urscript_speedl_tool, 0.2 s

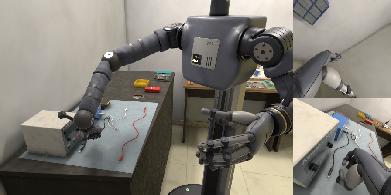R -289 562 794, -26 97 6, 21 0 98, 5, tips 18 32 107, 18 62 108, 6 43 74, -10 40 66, -22 39 59. L 114 224 356, -96 5 28, 27 -16 95, 96, tips 15 12 123, 21 -106 124, 4 -106 125, -13 -107 122, -28 -104 102. Base. Camera 603, -1 39 92, 100 2 0

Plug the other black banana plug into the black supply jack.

speedl(in_tool([0.074, -0.001, 0.068, 0.00, 0.00, 0.00]), a=5) # right
rq_move(240) # right
set_thumb([0.000, 0.000, 0.000]) # right
set_index([0.000, 0.000, 0.000]) # right
set_middle([0.000, 0.000, 0.000]) # right
set_ring([0.000, 0.000, 0.000]) # right
set_little([0.000, 0.000, 0.000]) # right
speedl(in_tool([0.000, 0.000, 0.000, 0.00, 0.00, 0.00]), a=5) # left
rq_move(0) # left
set_thumb([0.000, 0.000, 0.000]) # left
set_index([0.000, 0.000, 0.000]) # left
set_middle([0.000, 0.000, 0.000]) # left
set_ring([0.000, 0.000, 0.000]) # left
set_little([0.000, 0.000, 0.000]) # left
set_base([0.000, 0.000, 0.00])
